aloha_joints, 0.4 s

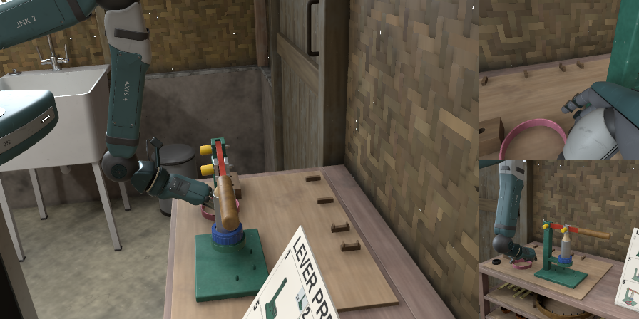R joints -17 64 130 -68 56, 482 170 48, 28 61 -74, 91 -41 0, 71, tips 15 -12 123, 15 105 124, 6 43 74. Torso joints 750. Base. Camera 721 -727 584, -16 89 -42, 99 15 -7
[-0.303, 1.125, 2.271, -1.192, 0.978, 0.74, 0.015, -0.012, 0.123, 0.015, 0.105, 0.124, 0.006, 0.043, 0.074, 0.750, 0.000, 0.000, 0.000]

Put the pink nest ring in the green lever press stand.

[-0.326, 1.197, 2.189, -1.182, 0.979, 0.74, 0.015, -0.012, 0.123, 0.015, 0.104, 0.124, 0.006, 0.043, 0.074, 0.750, 0.000, 0.000, 0.000]
